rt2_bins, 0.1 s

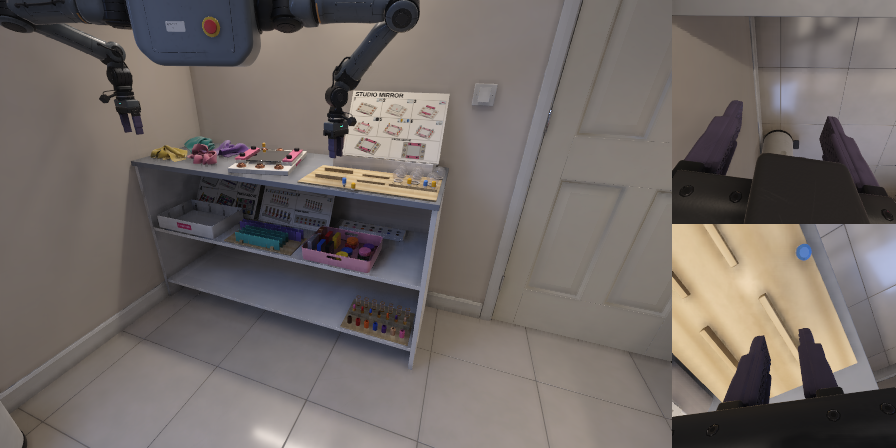R 139 -401 936, 0 0 -100, -76 64 0, 29. L 301 450 991, 0 0 -100, -53 -85 0, 76. Base. Camera -1108 -375 1239, 90 -2 -44, -2 -100 1

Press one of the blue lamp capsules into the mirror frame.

0 117 123 127 128 128 121 176 128 128 128 128 128 128 48 128 128 128
